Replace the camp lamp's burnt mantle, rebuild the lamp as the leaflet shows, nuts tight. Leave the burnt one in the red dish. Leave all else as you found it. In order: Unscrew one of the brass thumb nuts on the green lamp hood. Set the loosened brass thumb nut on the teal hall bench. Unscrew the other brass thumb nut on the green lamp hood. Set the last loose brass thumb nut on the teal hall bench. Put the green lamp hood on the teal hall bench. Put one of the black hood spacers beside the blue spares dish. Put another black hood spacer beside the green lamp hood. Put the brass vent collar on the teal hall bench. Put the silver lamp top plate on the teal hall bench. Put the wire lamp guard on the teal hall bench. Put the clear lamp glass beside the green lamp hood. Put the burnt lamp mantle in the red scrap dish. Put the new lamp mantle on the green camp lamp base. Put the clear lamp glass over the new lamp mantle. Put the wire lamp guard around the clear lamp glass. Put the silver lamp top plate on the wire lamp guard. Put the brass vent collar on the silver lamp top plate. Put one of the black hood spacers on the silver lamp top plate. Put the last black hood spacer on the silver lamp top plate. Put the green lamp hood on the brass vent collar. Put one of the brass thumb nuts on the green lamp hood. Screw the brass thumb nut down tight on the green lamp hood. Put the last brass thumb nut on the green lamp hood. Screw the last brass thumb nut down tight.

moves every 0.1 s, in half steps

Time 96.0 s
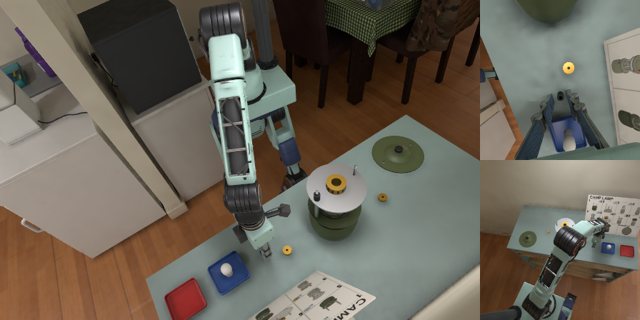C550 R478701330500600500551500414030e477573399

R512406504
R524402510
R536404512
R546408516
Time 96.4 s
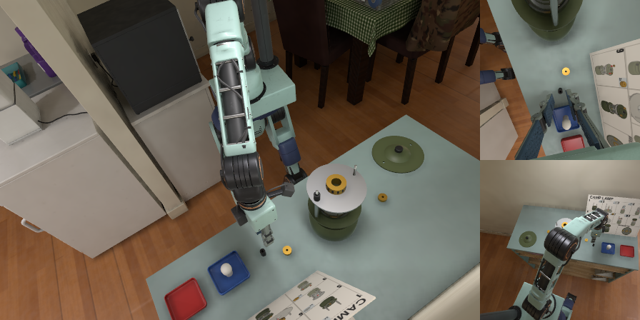C550 R483678332500600499551499414030e479563409

R556414518
R562418520
R568424524
R572430526
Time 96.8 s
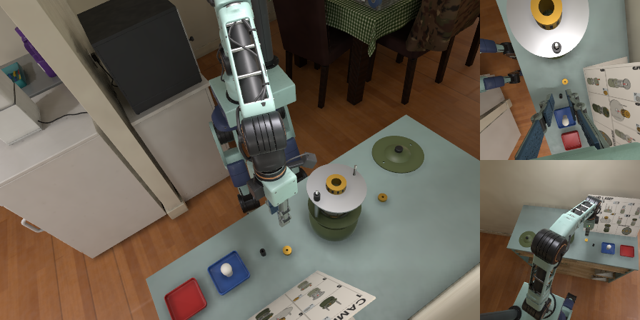C550 R496660337500600499551499414030e482557418

R576436524
R578442524
R574456524
R562472520
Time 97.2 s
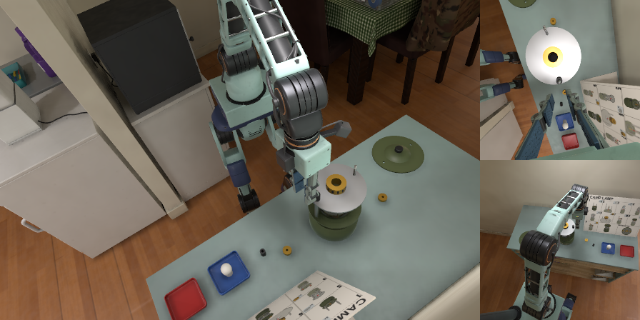C550 R512647342500600499551500414030e486554424

R542490514
R522502508
R508506502
hold
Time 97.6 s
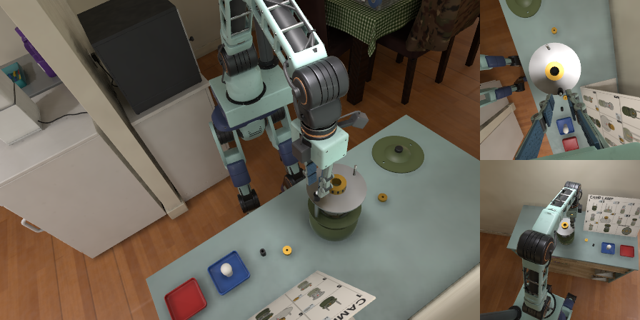C550 R518647345500600500551500414030e488554425

hold
hold
hold
hold
R498516500
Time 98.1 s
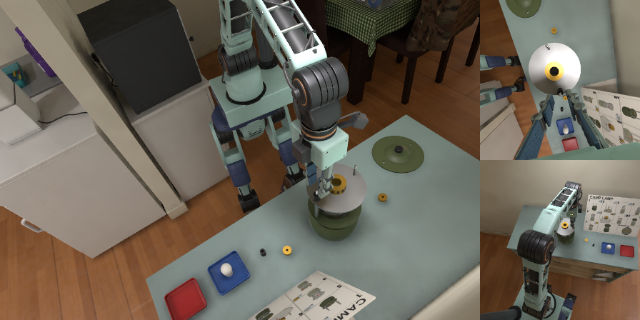C550 R518647344500600500552500414030e488554425

R498532500
R500544500
R500546500
R500534498
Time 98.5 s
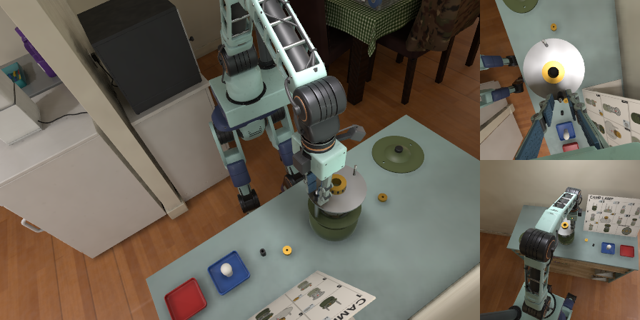C550 R518656345500600500551500414030e488556423

R500520500
hold
R500502500
hold
R500500500500500500482
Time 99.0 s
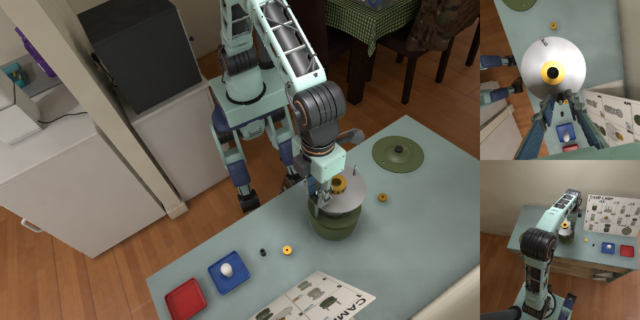C550 R518658345500600500551500414030e489556422

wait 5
R500500500500500500496
hold
hold
hold
hold
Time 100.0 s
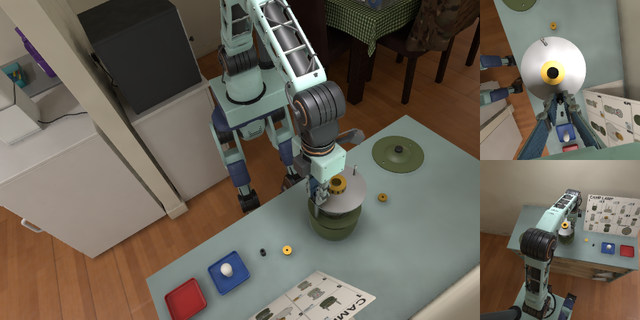C550 R518658345500600500551500414015e489556422

R500486500
R500470500
R500454500
R500446500
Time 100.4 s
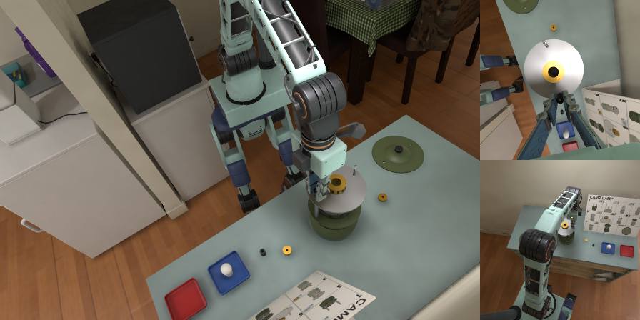C550 R518654344500600500551500414015e488555423

R500444502
R504450504
R518462512
R536474524
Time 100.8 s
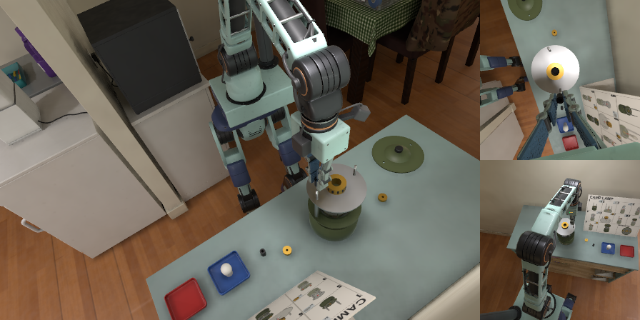C550 R519641346500600500552500414015e487553426

R562484540
R580494554
R588506561
R588518561e530498520
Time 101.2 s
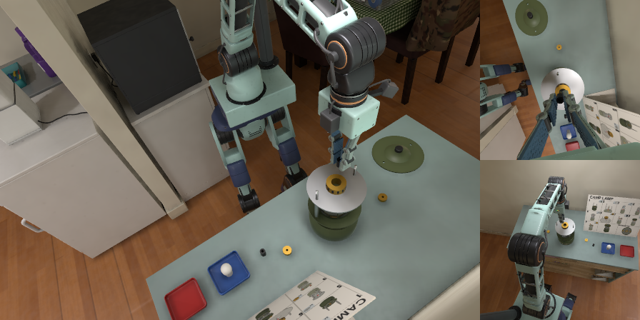C550 R535640357500600500552500414015e491552431

R586530557
R584542557
R580556552
R574566548
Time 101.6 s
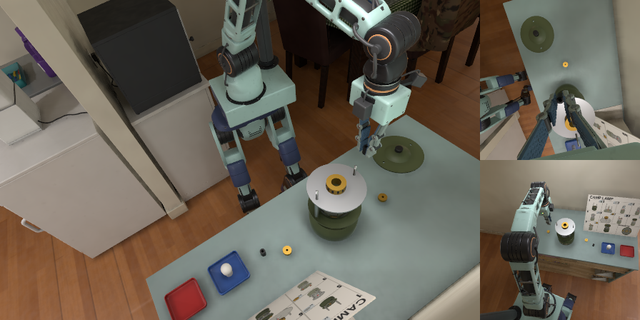C550 R553649369499600500551500414015e498553433

R564576542
R556584538
R550592534500500498500
R542598528
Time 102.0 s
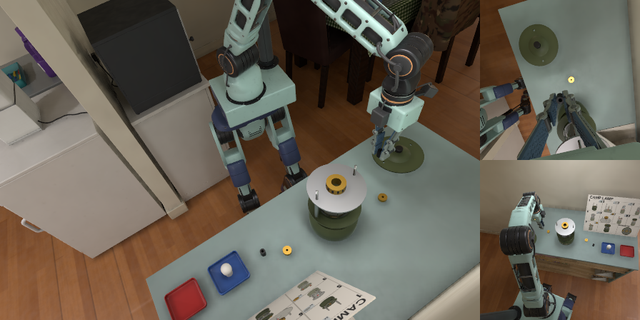C550 R565667378499600500551501414015e506558430

R532602520
R524604514
R516604510
R510596506
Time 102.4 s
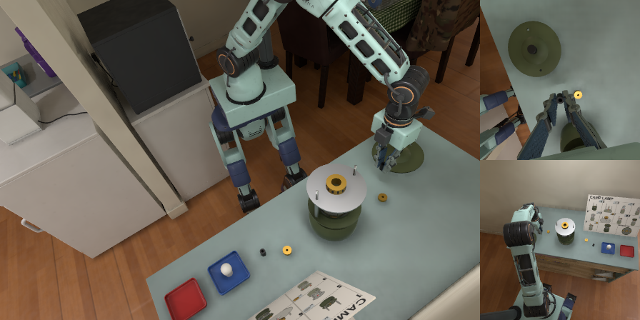C550 R571689382499600501551501414015e516566424

R504578504
R502558502
R500540500
R500526500
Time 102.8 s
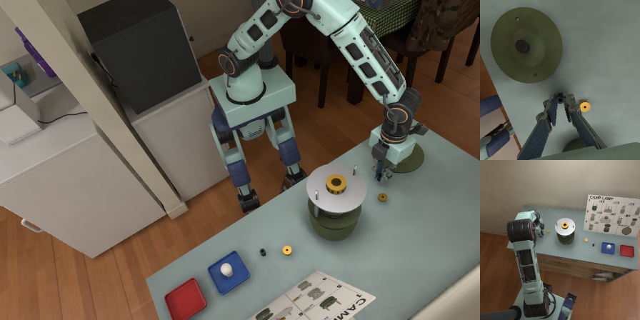C550 R571703382500600500551500414015e520572420

R500514500
R500508500
hold
hold
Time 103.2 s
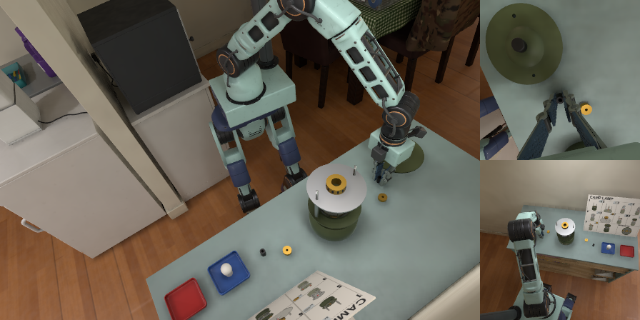C550 R571705382500600500551500414015e521573420

R500502500500500500515
hold
hold
hold
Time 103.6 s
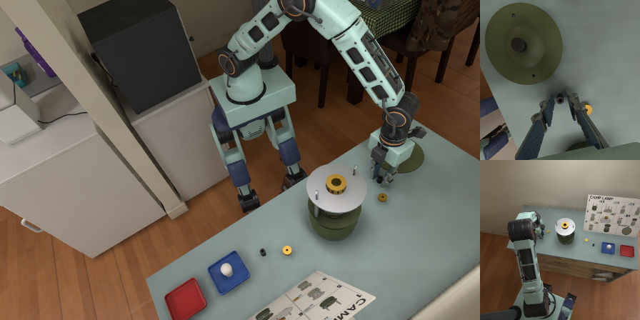C550 R571706382500600500551500414030e521573420

R500496500
R500484500e498492512
R500468500
R498440500
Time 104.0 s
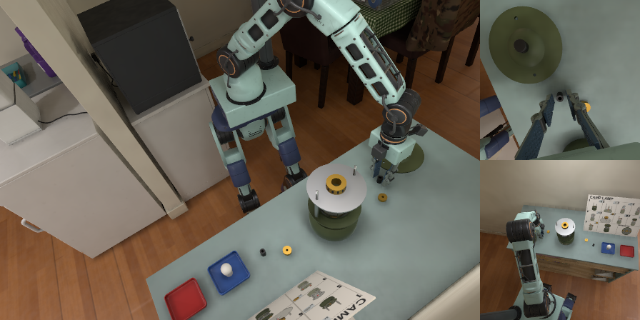C550 R571702382500600500551500414030e520571422

R494414496500500500533
R484400490
R474400482
R462404474
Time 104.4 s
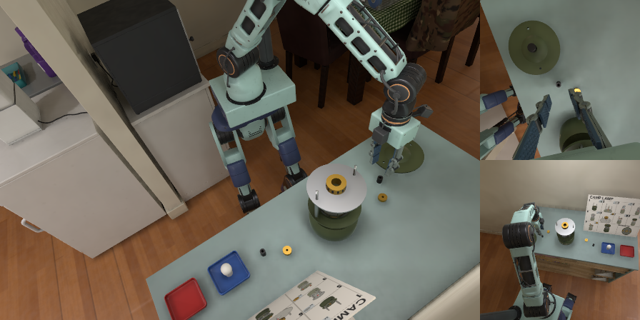C550 R568682380500600500551499414050e512562427

R452410466
R444416460
R436426456
R430432452
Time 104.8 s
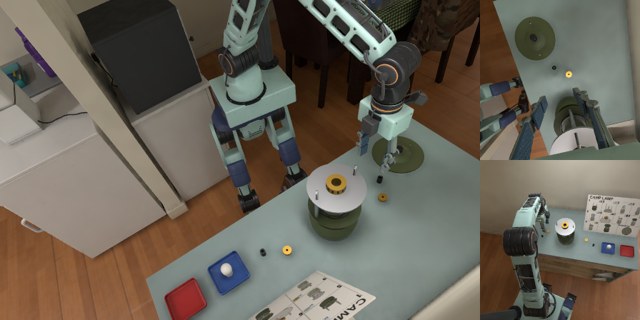C550 R557663371501600500551499414063e501556430

R426438448
R422446444
R422456444
R426468448
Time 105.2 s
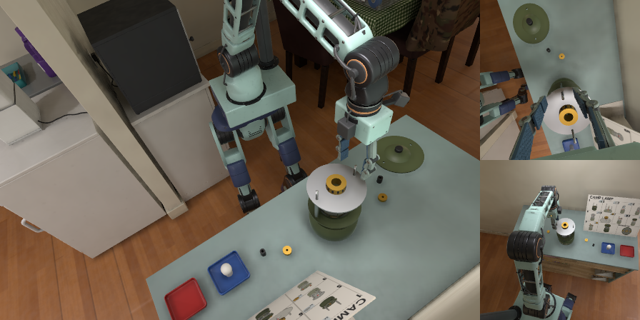C550 R540651359501600500551500414063e494554430

R438482456
R458498470
R476506484500500502500
R492506494
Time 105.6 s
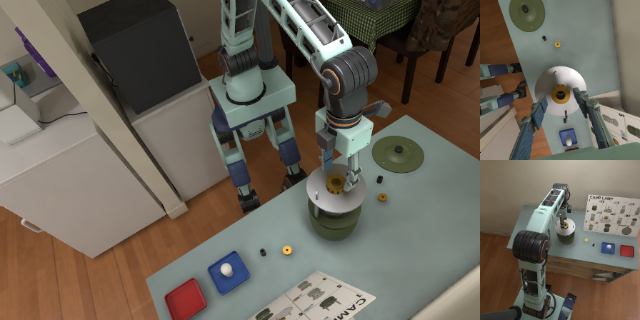C550 R531650352501600500551500414063e491554427

R498502498
hold
hold
R500512500
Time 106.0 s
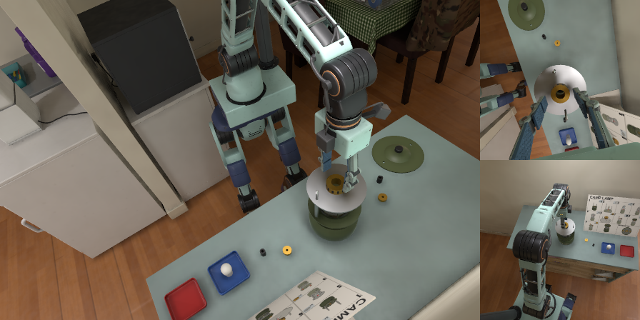C550 R530650352500600500551500414063e491554427

R500524500500502500500
R500532498
R500532500
R500524500
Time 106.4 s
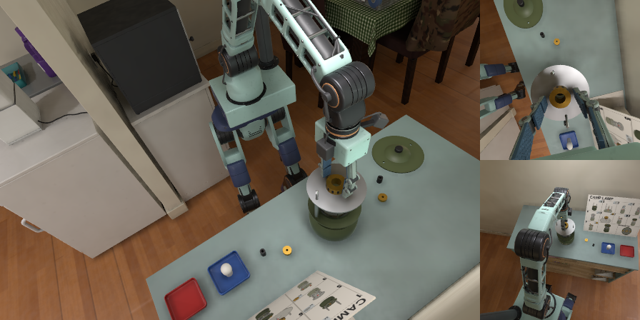C550 R530656352500600500551500414063e492555425

R500514500
hold
hold
R500500500500500500474
hold
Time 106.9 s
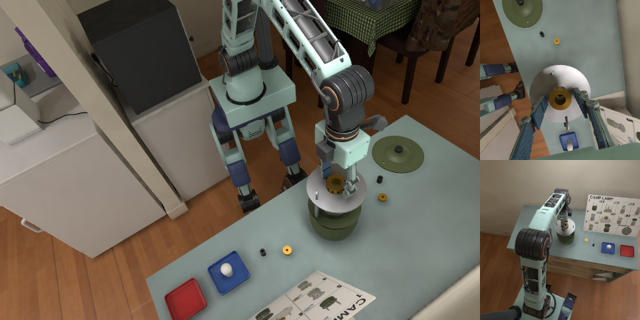C550 R530658352500600500551500414063e492556425

hold
hold
hold
hold
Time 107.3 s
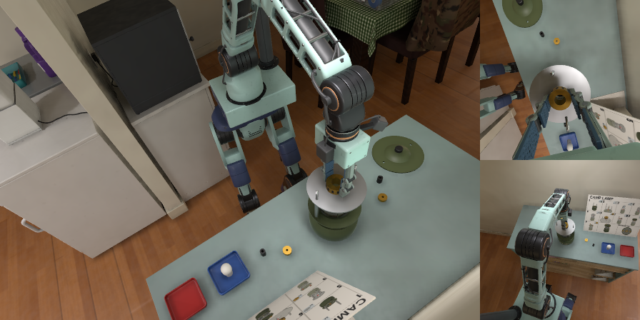C550 R530658352500600500551500414045e492556425

hold
R500500500500500500490
hold
hold
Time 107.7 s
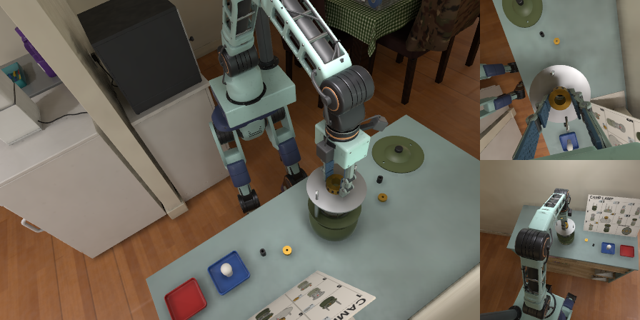C550 R530658352500600500551500414044e492556425

hold
hold
R500484500
R500468500
R500452500
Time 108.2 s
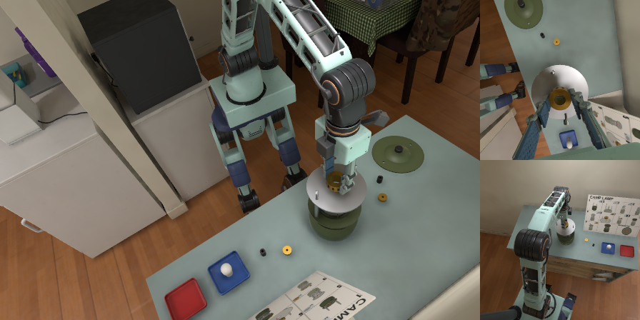C550 R530653352500600500551500414044e491555426

R498446502
R486448500
R468456500
R438466496
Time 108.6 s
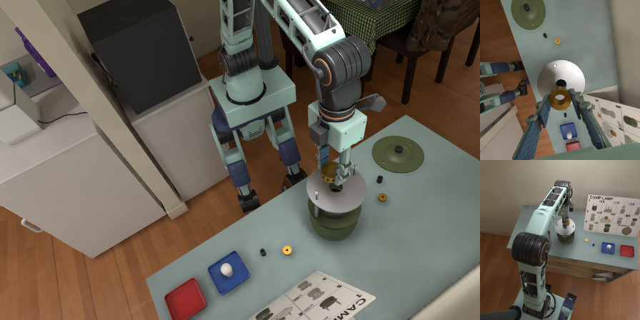C550 R526643352500600500551500414044e489553429

R412474493
R398496493
R398520493
R408548493
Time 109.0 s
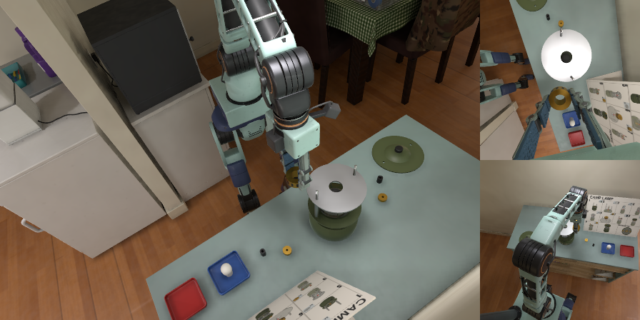C550 R504644350501600500551500414044e482550432

R422566494500500502500e492502490
R436582494
R450592496
R458600498
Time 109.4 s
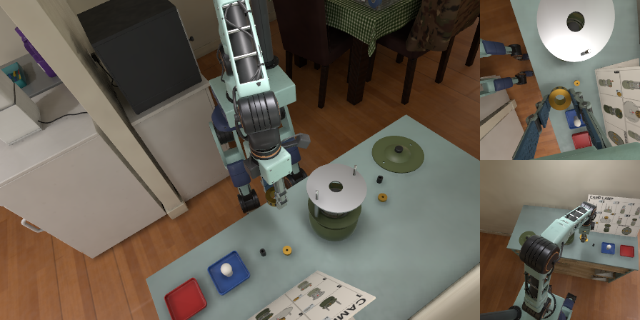C550 R491663349500600500551500414044e480552427

R468602498
R476606498
R484606498
R490602500
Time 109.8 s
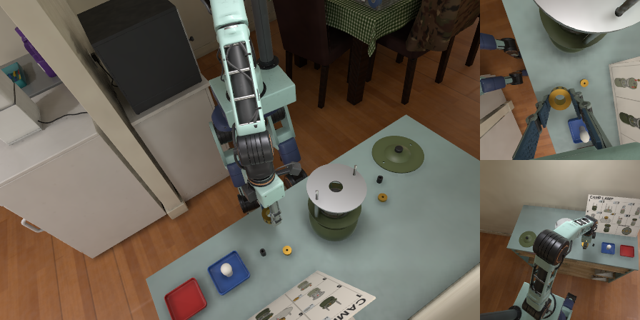C550 R487683348500600501550501414044e480558417

R494592500
R498576500
R500556500
R500538500
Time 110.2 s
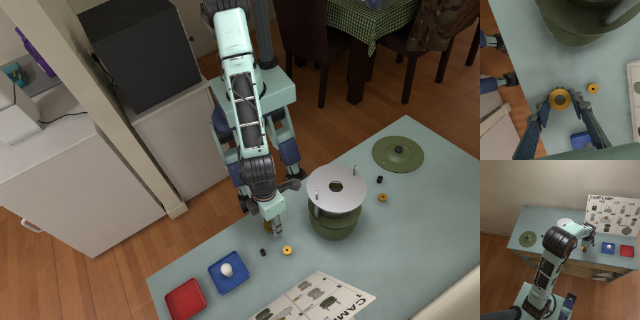C550 R486701348500600500550500414044e481565408

R500526500
R500514500
R500506500
R500504500
hold
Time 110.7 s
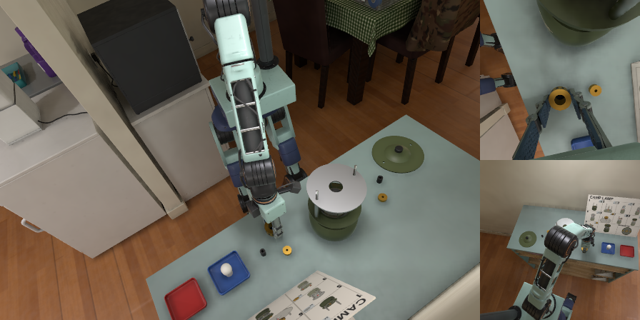C550 R486704348500600500550500414044e481567406

hold
R500504500500498500519
hold
hold
hold
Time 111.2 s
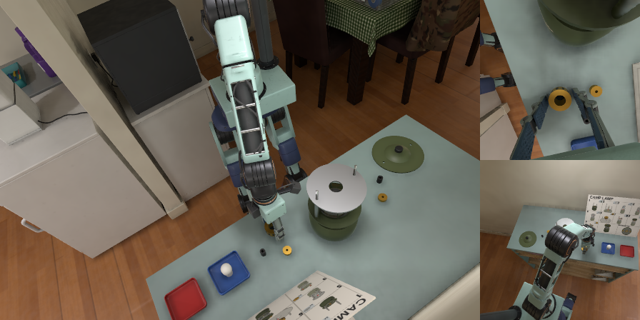C550 R486705348500600500551500414064e481567405

hold
hold
R500492500
R500478500
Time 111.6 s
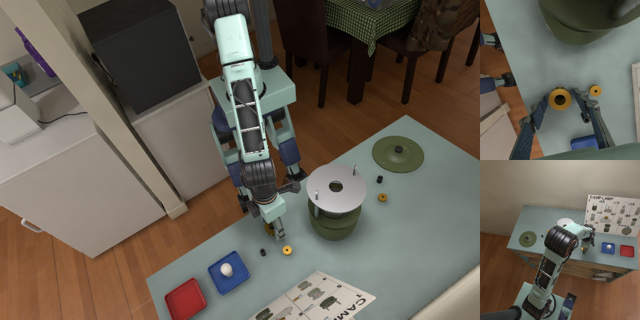C550 R486703348500600500551500414064e481567406

R500454500
R500426502e502466542
R504404502500502500506
R510396504
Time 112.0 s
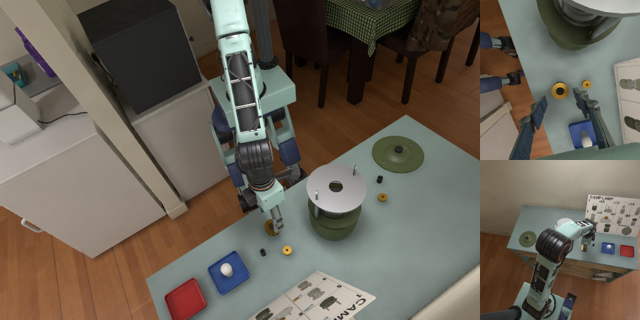C550 R486686349500600499550499414067e480560414

R514392504
R522394508
R532398510
R542404514
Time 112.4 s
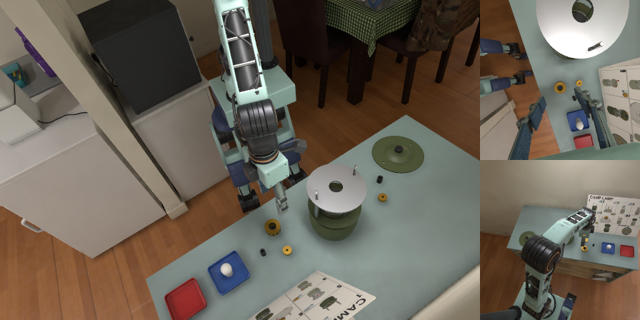C550 R492664350500600499550499414070e480552427

R556410518
R568420522
R582432524
R590450529
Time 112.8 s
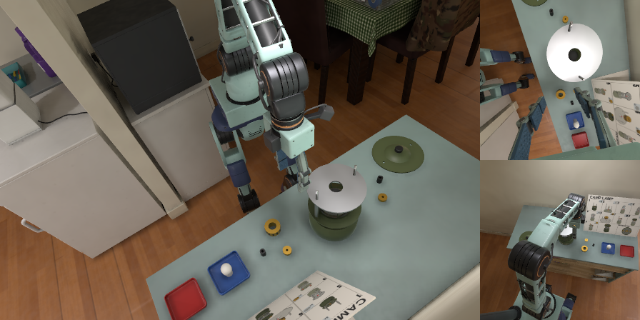C550 R505648355500600499551500414070e482549435

R594472531
R588494529
R568510520
R540516512
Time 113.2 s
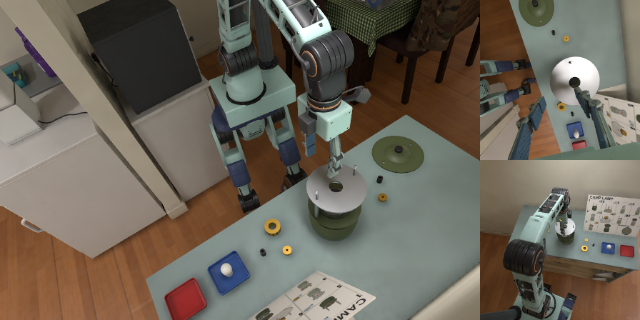C550 R523646361499600500551500414070e486549436

R518514504
R506508502
hold
hold
hold
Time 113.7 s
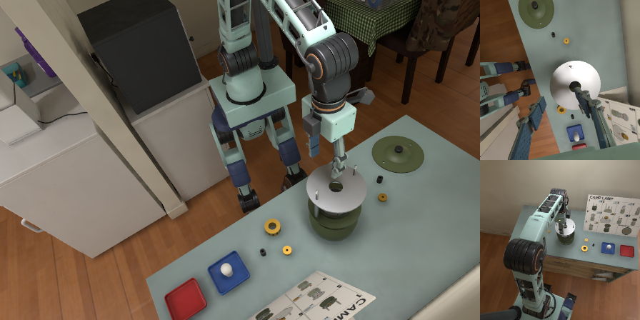C550 R525648362500600500551500414070e487549436

hold
R500510500
R500520500
R500536500
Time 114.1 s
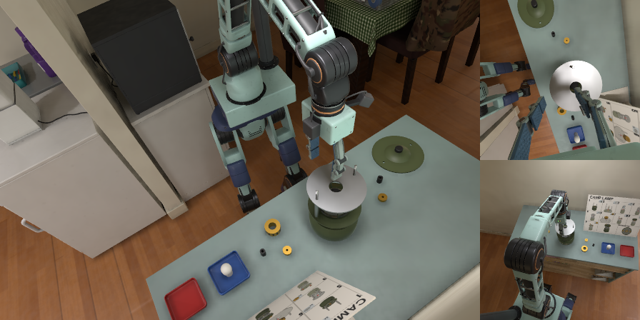C550 R525651362500600500551500414070e487550435

R500546498
R500542498
R500532500
R500520502
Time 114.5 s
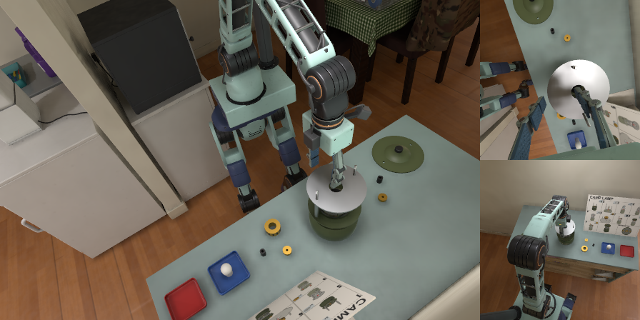C550 R525659361500600500551500414070e488551432

R500512500
hold
hold
R500500500500500500476
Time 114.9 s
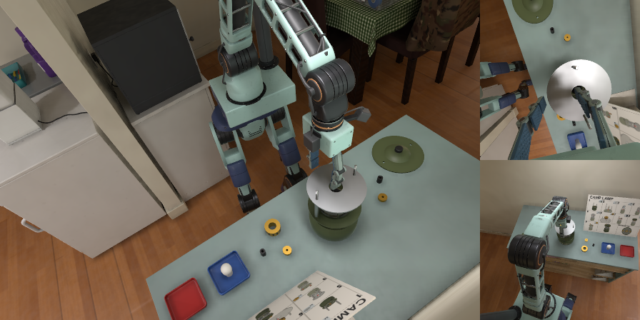C550 R525660361500600500551500414070e488551432

hold
R500500500
hold
hold
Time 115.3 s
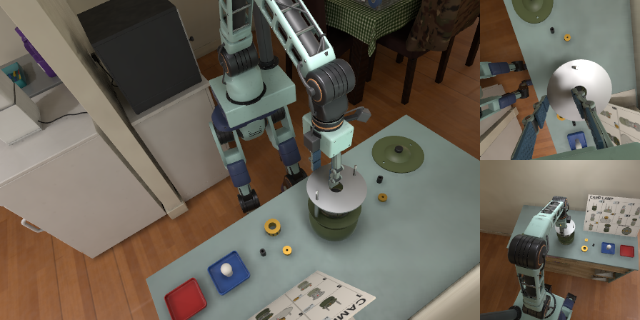C550 R525660361500600500551500414054e488551432

hold
hold
hold
R500488500
R500474500
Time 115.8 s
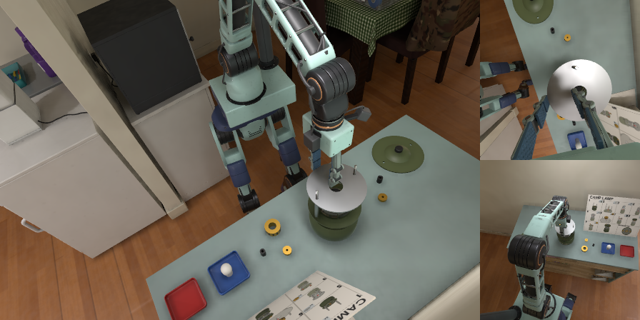C550 R525659361500600500551501414054e488551432

R500464500
R500460500
R500458500
R500458500
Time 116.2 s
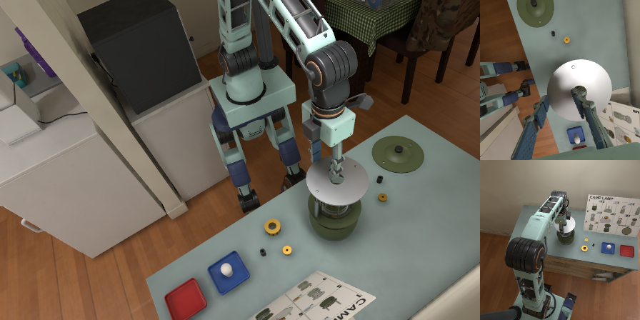C550 R525650361500600500551500414054e487550435

R504462500
R514466496
R542470488
R570478478
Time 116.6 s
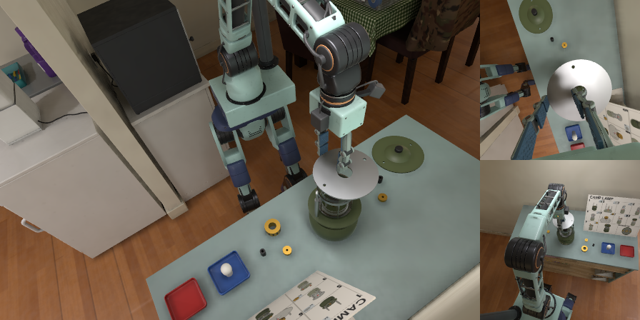C550 R531643360500600500551501414054e488550435

R592492473
R602508471e556534456
R604522471498500498500e562542454
R598536471
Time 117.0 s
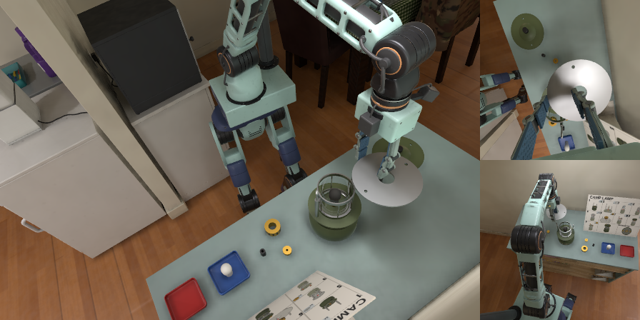C550 R553645354499600501551501414054e500558424

R590552471
R584566475
R572576478
R562584480
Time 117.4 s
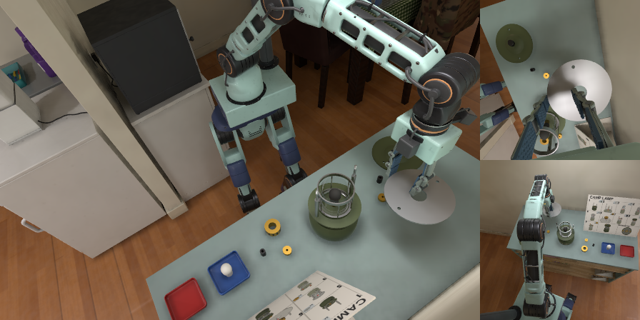C550 R570660349499600501551502414054e512571414

R552594482
R542600486
R532602490
R524604492
